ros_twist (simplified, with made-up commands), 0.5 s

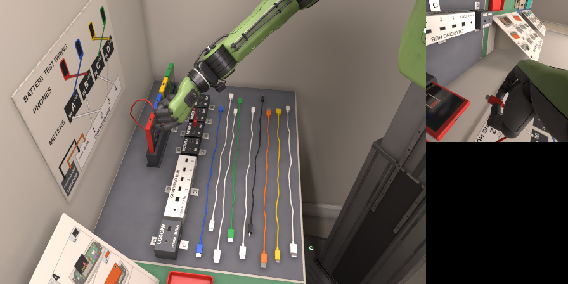R 435 -442 205, 72 -54 -44, 52 84 -17, 2, tips 18 34 106, 18 57 108, 7 46 62, -10 44 55. Base. Camera 631 219 824, -34 -60 -73, -87 49 0

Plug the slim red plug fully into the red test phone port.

twist: {linear: {x: 0.013, y: -0.090, z: 0.009}, angular: {x: 0.06, y: -0.03, z: 0.00}}
gripper: {position: 0.000}
thumb: {thumb_x: 0.000, thumb_y: 0.000, thumb_z: 0.000}
index: {index_x: 0.000, index_y: 0.000, index_z: 0.000}
middle: {middle_x: 0.000, middle_y: 0.000, middle_z: 0.000}
ring: {ring_x: 0.000, ring_y: 0.000, ring_z: 0.000}
cmd_vel: {linear: {x: 0.000, y: 0.000}, angular: {z: 0.000}}
